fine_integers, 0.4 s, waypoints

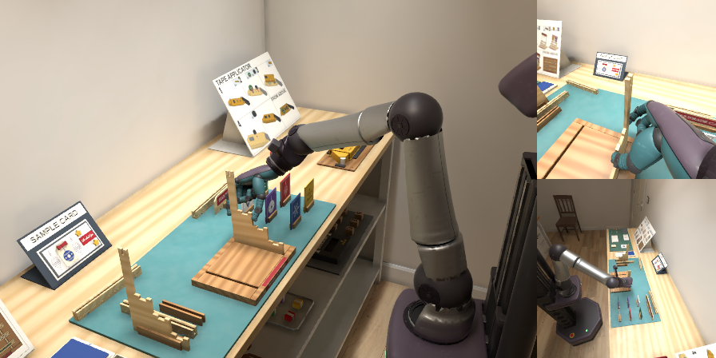R 540 -131 114, 7 55 -83, 99 -16 -2, 36, tips 17 12 125, 15 82 126, 6 45 62, -10 43 56, -22 42 51. Base. Camera 160 902 796, 25 -84 -47, -96 -27 -2
53975,-13109,11441,-20554,-17283,-5943,3608,1670,1250,12471,1522,8227,12552,620,4489,6242,-1004,4329,5576,-2201,4203,5106,0,0,0

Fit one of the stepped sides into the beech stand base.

53485,-12976,10700,-20616,-17526,-6265,2099,1696,2648,12345,1627,6911,12452,622,4491,6234,-1014,4354,5550,-2164,4207,5121,3,0,0
